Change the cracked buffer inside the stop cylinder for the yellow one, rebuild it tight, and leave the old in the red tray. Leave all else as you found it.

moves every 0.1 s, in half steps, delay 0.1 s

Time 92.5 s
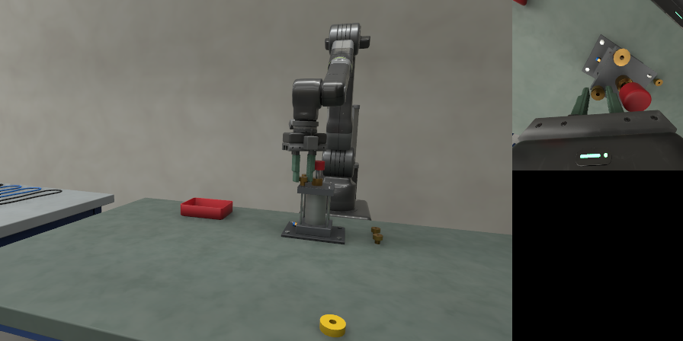C509 R537536461500600500598500517030e577425526

hold
hold
hold
hold
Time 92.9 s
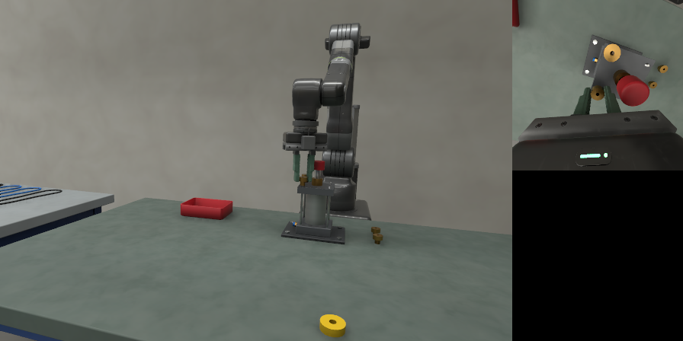C509 R537536461500600500599500512024e577425526

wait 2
R500500502500450500500
R500500502500400500500
R500500502500382502500
R500500502500380502500
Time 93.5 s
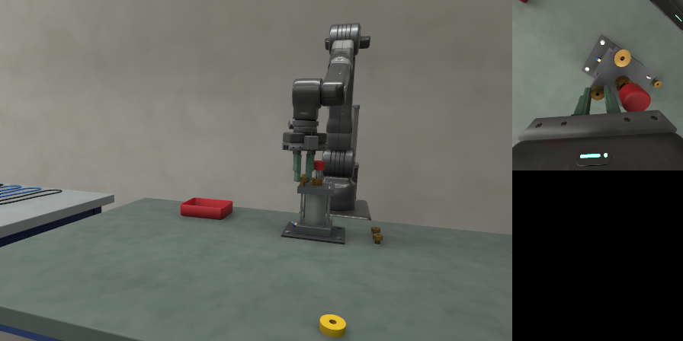C509 R537536461500600500583500555024e577425526

R500500502500378500500
R500500502500378500500
R500500502500380500500
R500500502500380500500
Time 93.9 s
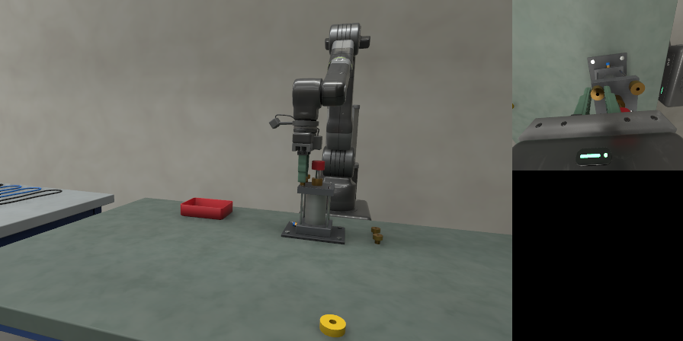C509 R537536461500600500509500600024e577425526

R500500502500378500500
R500500500500378500500
R500500500500378500500
R500500500500378500500
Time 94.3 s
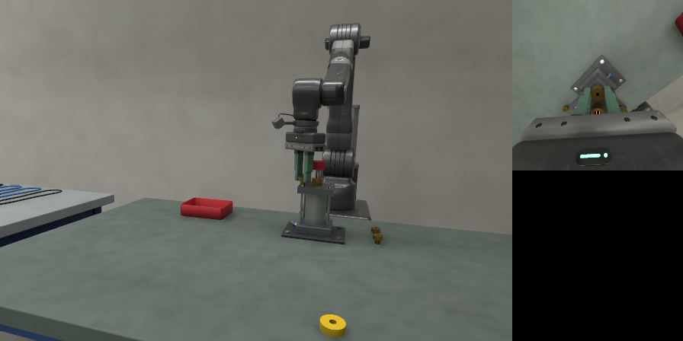C509 R537536461500600500428500569024e577425526

R500500500500380500500
R500500500498380500500
R500500500498378500500
R500500502500378500500
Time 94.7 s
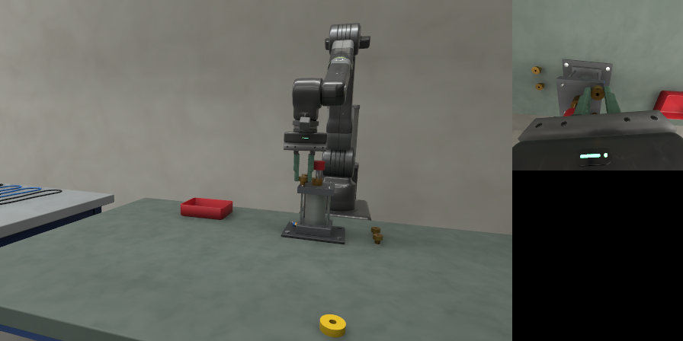C509 R537536461500600500401500487024e577425526

R500500502500380500500
R500500502500380500500
R500500502500378500500
R500498500500378500500
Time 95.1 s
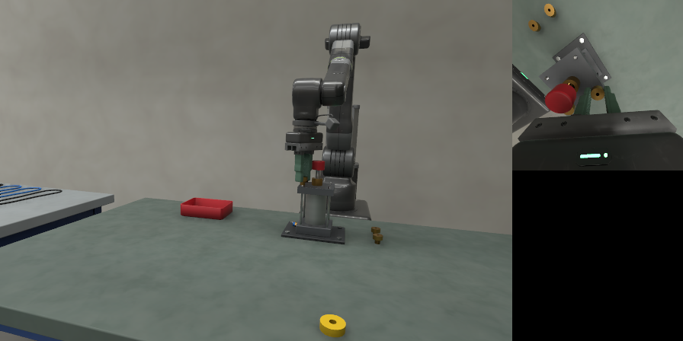C509 R537536461500600500449500414024e577425526

R500498500500380500500
R500498500498380500500
R500500502498378500500
R500498502500382500500
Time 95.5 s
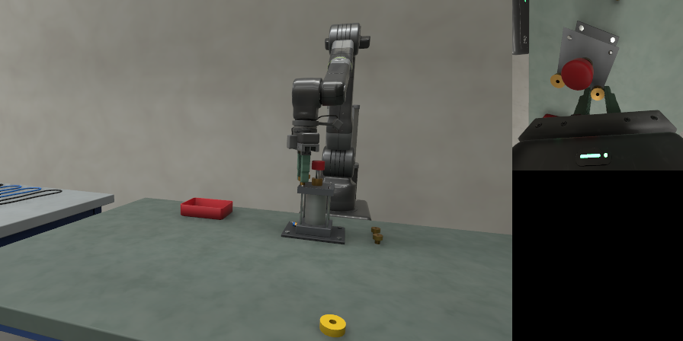C509 R537536461501600500535500406024e577425526

R500494502500406500500
R500492500500436500500
R500494502500466500500
hold
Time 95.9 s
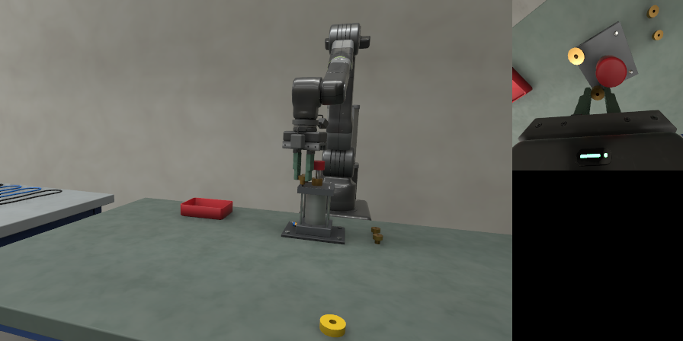C509 R537535461500600500583500443024e577425527

hold
R502498500
R502496500498502500500
R500486502500516500500
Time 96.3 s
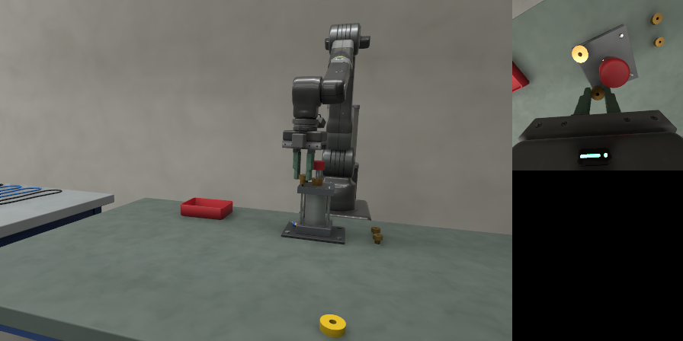C509 R537534461500600500583500445024e577425527

R498476502500534500500
R494466503500564500500
R485466509500592500500
R468494516500610500500
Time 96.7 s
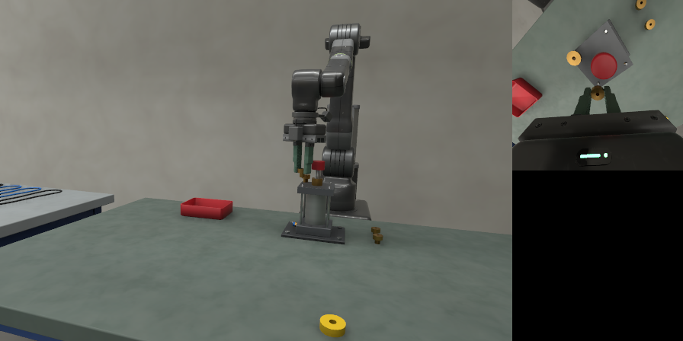C509 R536528461500600500551500414024e578424530

R451530523500616500500
R441554524502616500500
R439558525500616502500
R438560527500618502500
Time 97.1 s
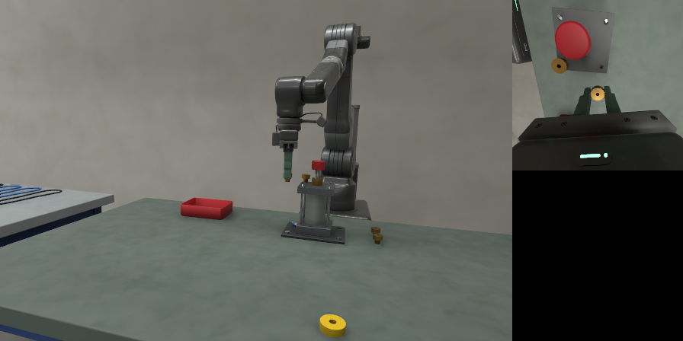C509 R522539466500600500458500409024e572426525

R440560529500618500500
R442562526500618500500
R447564523500618502500
R455568520500616502500
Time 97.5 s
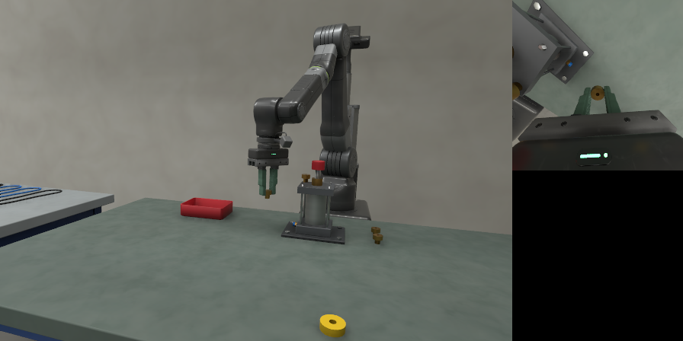C509 R511551471500600500407500464024e562430517

R464570516500616500500
R480572512500610500500
R493570505500600500500
R500554502500574500500
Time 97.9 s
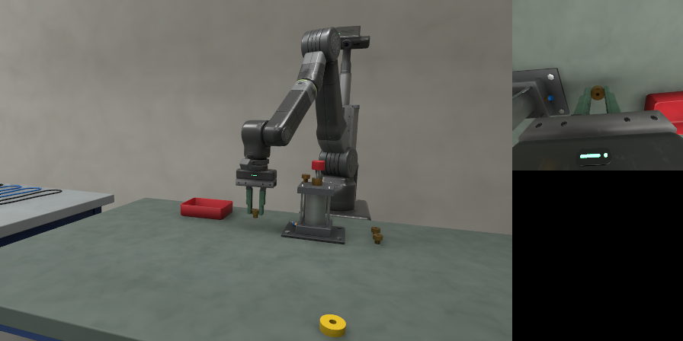C509 R506567473500600500410500543024e553436507

R502534502500548500500
R502514502500524500500
R502502502500508500512
R502498502500500500500
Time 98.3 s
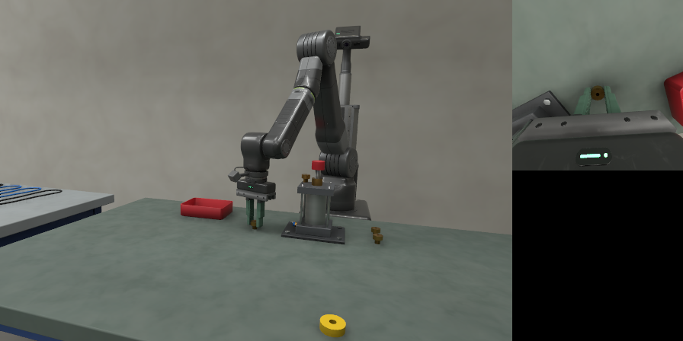C509 R506572473500600500422500562024e550438505

R502498502500496502500
hold
hold
hold
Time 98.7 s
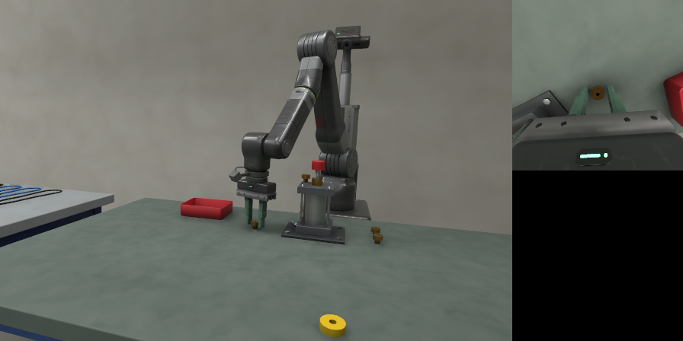C509 R506572473500600500421499561036e551438505

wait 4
R502498502
hold
hold
R502486502500510500500
R504470501500522500500
R509442503498544500500
R515420504498564500495
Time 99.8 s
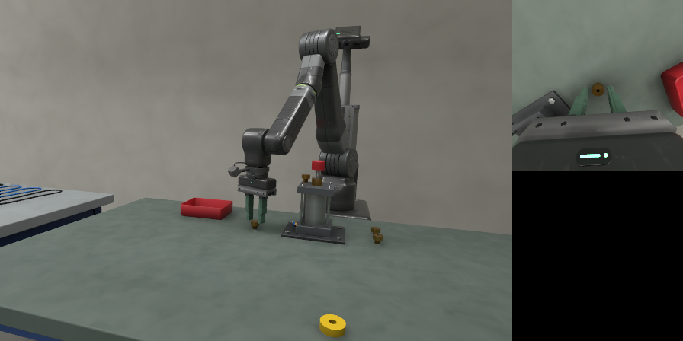C509 R507565473500600500432500574036e554435509

R533402504500580500500
R554398507500590500500
R570398508500594500500
R579404511500594498500
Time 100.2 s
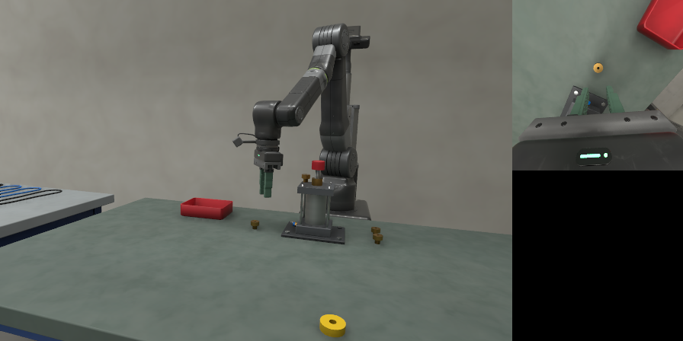C509 R517544475499600500490500599031e569426524

R581408510500594498500
R581412510500592498500
R579420509500588498500
R570434508500584500500
